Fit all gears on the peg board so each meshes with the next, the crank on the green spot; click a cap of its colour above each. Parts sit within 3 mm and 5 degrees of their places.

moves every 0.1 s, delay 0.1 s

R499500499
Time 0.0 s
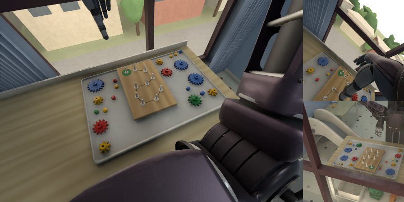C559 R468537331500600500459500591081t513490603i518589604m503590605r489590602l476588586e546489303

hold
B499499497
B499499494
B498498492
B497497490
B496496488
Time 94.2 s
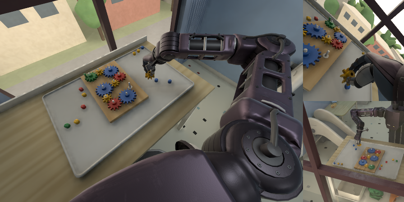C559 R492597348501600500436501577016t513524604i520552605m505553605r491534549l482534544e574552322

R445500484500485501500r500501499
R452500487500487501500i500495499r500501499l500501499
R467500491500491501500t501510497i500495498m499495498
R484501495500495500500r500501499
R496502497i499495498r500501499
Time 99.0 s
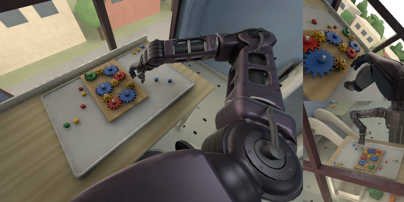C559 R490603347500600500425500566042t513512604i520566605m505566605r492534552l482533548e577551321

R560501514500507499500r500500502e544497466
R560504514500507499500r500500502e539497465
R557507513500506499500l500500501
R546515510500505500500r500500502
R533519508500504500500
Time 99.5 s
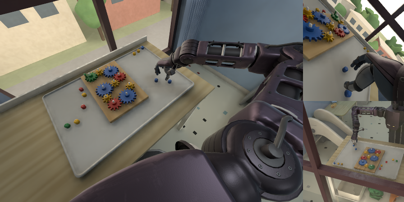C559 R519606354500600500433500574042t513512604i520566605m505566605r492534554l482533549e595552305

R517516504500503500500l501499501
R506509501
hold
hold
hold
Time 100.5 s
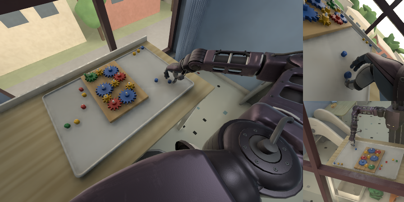C559 R526616355499600500435500576031t513517604i520560605m505561605r492534556l482532550e596553303

R499507499i500495500m500495500
Rt500504500i500495500m500495500
Rt500504500i500495500m500495500
Rt500504500i500495500m500495500
Rt500504500i500495500m500495500
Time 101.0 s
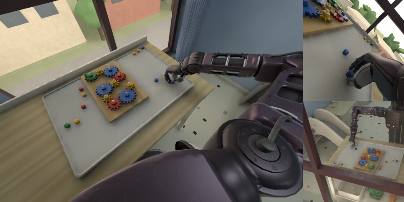C559 R526618355500600500435500576017t513523604i520553605m505553605r492534556l482532550e595554304

Rt500504500i500494500m500495500
Rt500501500i500499500m500499500
Rt500506499i499498499m500498499r500500499l500500499
R498493499500499500500t501509497i499497498m500498498r500500497l500500498
R496482498500498500500
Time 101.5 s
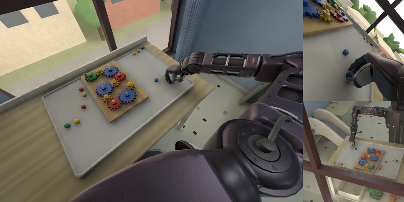C559 R526618355500600500435500576015t513523605i520551606m505551606r492534555l482533550e595554304

R488471494501495499500t501509498i499495499m500495499l501500498
R475467488501492499500i499494499m500495499r500500498l501500498
R463470481500490500500t500508499r500500498
R455476478499490500500
R451483476500490500500r500500498l500500498
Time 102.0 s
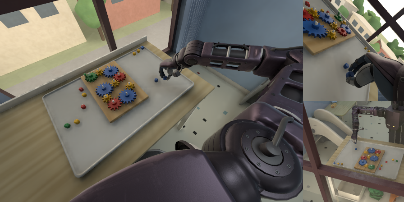C559 R513603349500600500426500567014t512524605i520550606m505550606r492533551l483533547e592551308

R449489475500489500500e472494528
R449493474500489500500e468493529
R449495474500489500500e464495528
R449498474500490500500t502509498r500501499l500501499e460499527
R448499474500490501500e456500526
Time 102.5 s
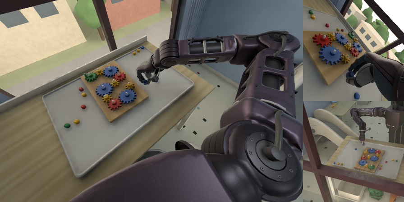C559 R490600338500600500416500554014t512524605i520550606m505550606r492533550l482533545e579549319

R452499476500490501500
R459499479500491501500
R472500485500494500500i499496498m500496498r499501499l500501499
R487502492
R496503497
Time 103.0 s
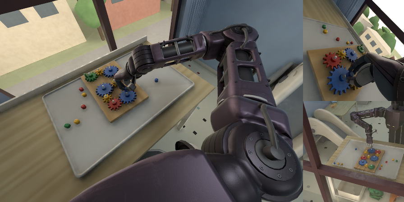C559 R471600328500600500409500542014t513524605i520550606m505550606r492535549l482534544e560550329

hold
R500501500
hold
hold
R500500499
hold
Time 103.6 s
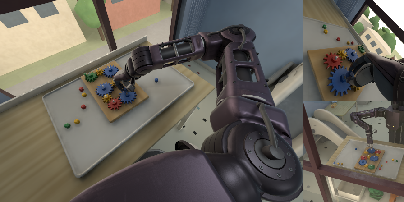C559 R471601328500600500409500542014t513524605i520550605m505550605r491535548l482535544e559550329

hold
R500503499
R500506499
R500508499
R500509499
R500509499
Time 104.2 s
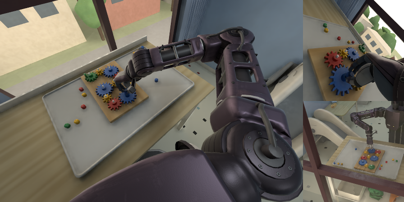C559 R471604328500600500409500542014t513524605i520550605m505550605r491535548l482535544e559552329

R499507499
hold
R499501499
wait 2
Rt500505499i500498500m500498500
R500500499t499500500i500499500m500500501
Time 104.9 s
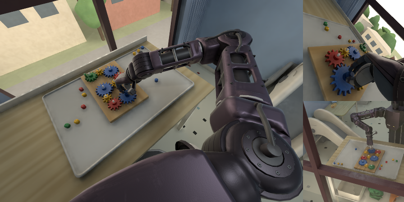C559 R471605328500600500409500542014t513524605i520550605m505550605r491535548l482535544e559553329

R500500498t500498500i500502500m500502500
R501498497t500496500i500504500m500504500
R502491497t500493500i500509500m500509499r500500502l500500501
R504483497t500496500m500510499r500498503
R509485495t500499499m500506499r500499505l500499504
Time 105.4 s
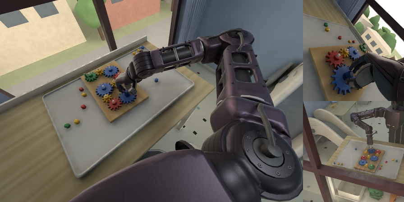C559 R472602327500600500409500542028t513518605i521558606m505558605r491534550l482535544e560552329

R513493492i499502500m500502500
R511503494r500500503l500500503
R505510497m500499500l500500501
R501516498m500499500r500500502l500500501
R502520498l500500501
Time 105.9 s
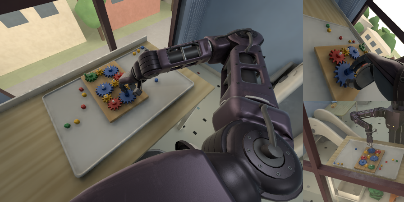C559 R476602326499600501409498541028t513519604i519559605m505559604r491534554l482534548e564552328

R503520498e501508499
Ri501501501e500505500
Ri501501501m501500502
hold
Ri501501502
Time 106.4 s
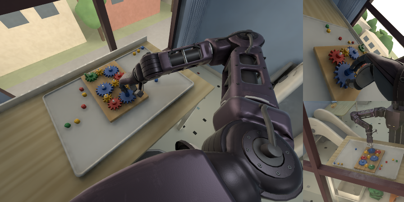C558 R476603326496600503409495541028t513519604i520559604m505560604r491534555l481534549e565553328

R501512499m501500503
R498500501
R492496503
R485500505i501502501
R485502505i500500499m500502501
R491502502m499501499
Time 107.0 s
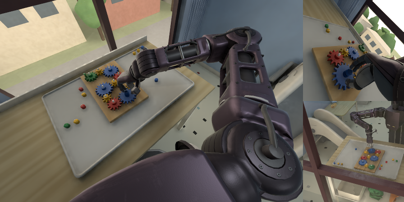C559 R473602327500600500409499542029t513519604i521561606m506559607r491534555l481534549e560551329

hold
hold
hold
R500506500t500504500i500495500m500494499l501499501
R500512500
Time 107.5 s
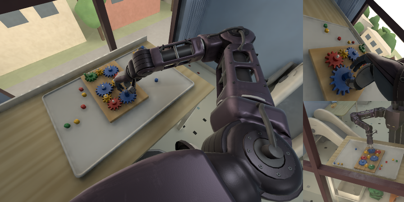C559 R472603328500600500409500542027t513519604i520559605m505559605r491534555l482534549e559552329

R500510499
R499504499t500503500i500495500m500495500
R499499499t500503500i500495500
R499497499t500503500i500495500m500496500
R500495499t500504500m500501500
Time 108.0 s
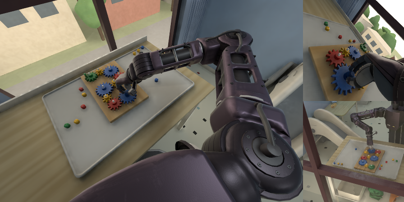C559 R472605328500600500409500542016t513524604i521552606m505552606r491534556l482533550e559553329

R500493499t500503499i499498499m500498499r500500499
Rt500503499r500500498l500500498
Rt500504499i499496499m500495499
Rr500500497
Rl500501498
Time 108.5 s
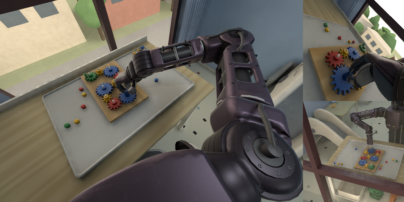C559 R472603328500600500409500542011t513527604i520549605m505551605r491534553l482533548e559552329

hold
R501497500t500501500i500499500m500499500l500500499
R504492503t500500499i500501500m500501500r500500501l500500501
R513490510500502500500t500497500i500503500m500502500
R525494520500505500500t500492500i500509500m500509500r500500502l500500501e526493490
R535498529500508500500t500486501i500516500m500515500l500500501e535494486
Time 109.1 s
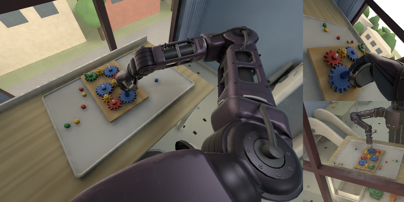C559 R474601330500600500409500542011t513527603i520550605m505551605r491534553l482534547e562551328

R540500533500509500500i500514500r500500502l500500501
R541501534500509500500
R541502534500508500500t499496500l501500501
R541505534500508500500
R540511532500509499500
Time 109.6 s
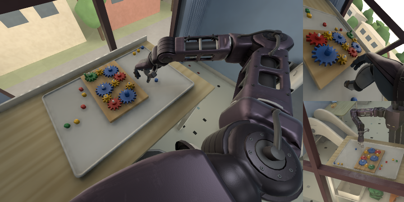C559 R493601346499600500416499555040t513513604i520566605m505566605r491534555l482534549e578550320

R533518526500508499500
R522525518501507499500l500499501
R511522510501505500500
R504514504
R500505500
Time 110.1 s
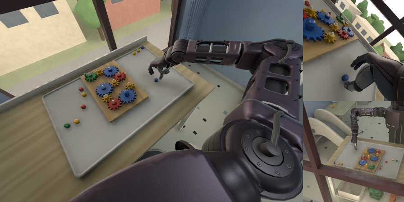C559 R507611357500600500424500565042t512512604i520566605m505566605r492534555l482533550e585553315

hold
R499500499
hold
hold
R499504499t500505500i500495500m500495500
R499509498
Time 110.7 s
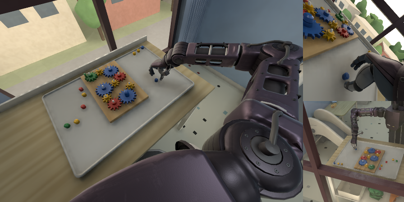C559 R507612358500600500424499565042t512512604i520566605m505566605r492534555l482533550e585554315

R499512498t500505500i500495500m500495500
R499512499t500504500i500495500m500495500e497502502
R499510500t500504500i500495500m500495500e496500503
R499506500t500504500i500495500m500495500
Rt500504500i500495500m500495500
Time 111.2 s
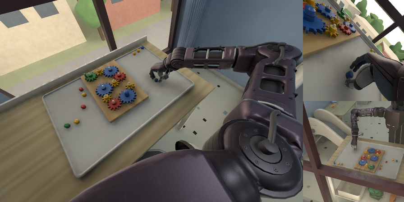C559 R507617357500600500424500565026t512519604i520558605m505558605r492534555l482533550e584554316

Rt500504500i500495500m500495500
R500500499t500504500i500495500m500494500
Rt500504500i500495500m500494500
Rt500504500i500495500m500494500
R499500499t500501500i500499500m500498499
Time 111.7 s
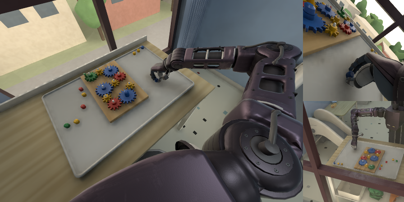C559 R507617358500600500424499565016t513523605i520552606m505551606r492534555l482533550e584554315

Rt501507498i499498499m500497498r500500499l500500499
R498494499t501509498i499498499r500500497l501500498
R496483498500499500500t501510497i499496498m500495498
R488473496500498500500t500509498i499495499l501500498
R476469492500497500500r500500498l500500498
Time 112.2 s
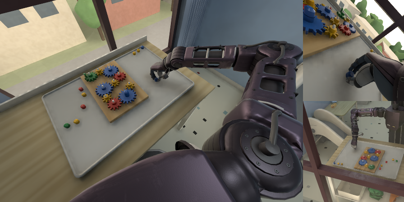C559 R506613357500600500424500565014t513524604i520551605m506550606r492533553l482533548e583553316

R463471489500497500500r500500498
R455476487500497500500r500500498l500500498
R450483485500496500500
R448488484500496500500e460494522
R447492484500496500500t501509498r500501498l500501499
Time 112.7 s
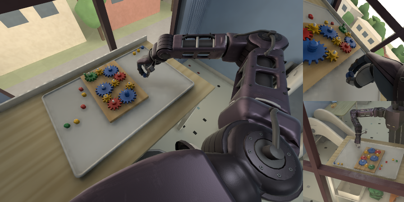C559 R489602352500600500420500561014t512524605i520550606m506550606r492533550l482533546e573550323

R448494484500497500500
R447496483500496500500
R447497483500496500500
R447498483500496500500e450499510
R447499484500497500500e450498506
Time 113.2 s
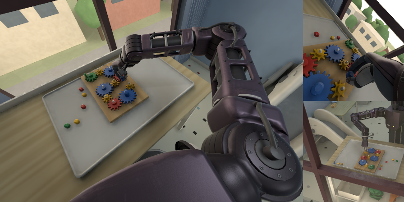C559 R463600345500600500417500555014t513524605i520550606m506550606r492534549l482534545e550550331

R451499485501497501500e453499503
R459500487501497501500
R473500490
R487501495
R496502498
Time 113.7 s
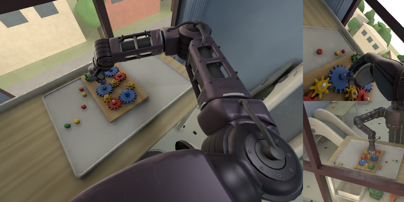C559 R442600338500600500414500551014t513524605i520550606m506550606r492534549l482534545e530550333

R500503499
hold
hold
hold
R500502498
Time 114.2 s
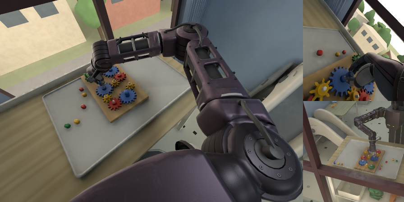C559 R441601338500600500414500551014t513524605i520550606m506550606r492534549l482534545e529550333

R501505498
R501508499
R500509499
R499509499
R499507499
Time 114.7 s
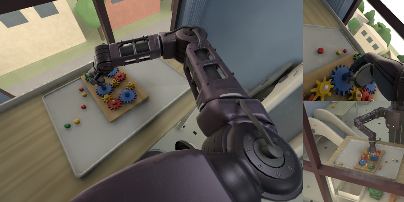C559 R442604338500600500414500551014t513524605i520550606m506550606r492534549l482534545e529552333

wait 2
Rt501507499i500497499m499497499r500501500l500501499
R500500499t500502500i500499500m500499500l500501500
R500500498t500499500i500501500m500501500r500499500l500500501
R501498497t500497500i500503500m501503500r500499500l500499501
R502490497t500495500i500505500m500505500l500499500
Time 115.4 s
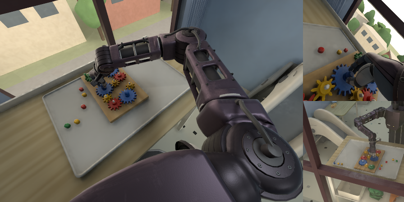C559 R442605338500600500414499551016t512522605i520551606m506551606r492534549l482534545e529553333

R504483496t500494499i500510499m500510499r500500503l501499502
R509485494t500498499l501499503
R513494491i500504500m500505500r500499503
R510503493t500501500m500501500r500500502l500500503
R504510496m500499500r500500502
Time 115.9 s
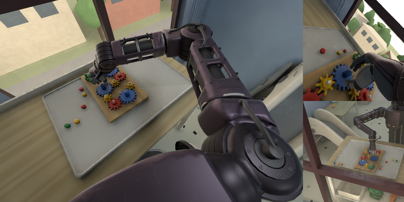C559 R445601336499600500414499551030t512518604i520560605m506561605r492534552l482533547e533551333

R501517498r500500502e502506500
R503522497t500501500r500500502l500500501
R504522497499500498500i500501500
R503522498m500500501
Rm500499502
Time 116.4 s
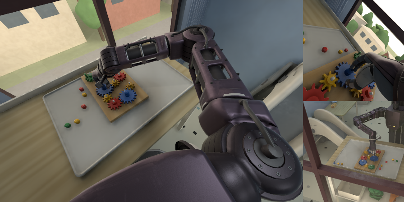C558 R446603336496600503414495551029t512519604i520560605m505561604r492533555l482533550e534553334

hold
Ri500500502m500499503
R501513499
R498500501
R493496504
R487500507i501501501m500500502
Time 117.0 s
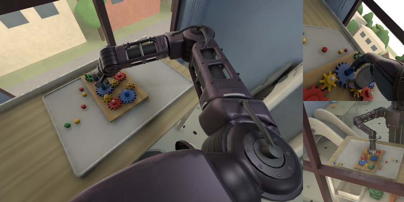C559 R446602336498600501414498551027t512519604i520559606m505559606r492533555l482533550e533551333

R486502507i501500500
Ri500500499m500500499
Rm500500498
hold
hold
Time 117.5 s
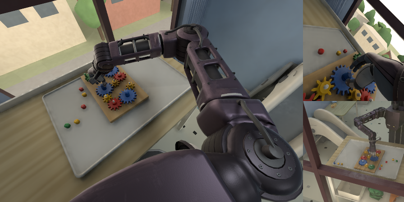C559 R442602338500600500414500551028t512519604i520560605m505559605r492533555l482533550e529551333

R499506499t500504500i500495500m500495500
R499512499m500495500
R500510499t500504500i500495500m500495500
R500504499t500504500i500495500m500495500
R500499498i500495500m500495500
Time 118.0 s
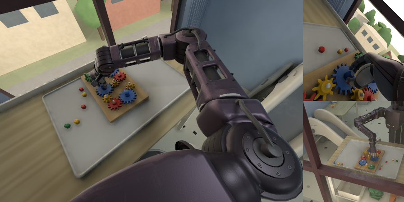C559 R442606338500600500414500551019t513523604i520554605m505554605r492533555l482533550e529553333

R499497498t500503500i500495500m500495500
R499494499t500501499i500499499m500499499
R499493499t501504499i499498499m500498498r500501499l500500499
R500494498r500500498l501500498
Rt501506499i500497499m500497499
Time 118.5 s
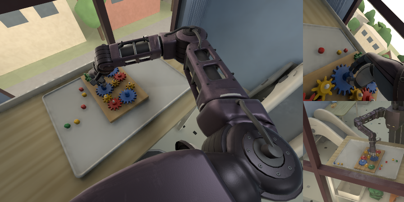C559 R442604338500600500414500551014t513525604i520551605m505551605r492534554l482533549e529553333

Rt500503500r500500498l501500498
Ri500498500
Rr500501498
Rl500501499
R499499499
R497495497t500501500m500499500r500500501l500500501
R493491493500499500500t500499500i500501500m500501500l500499501
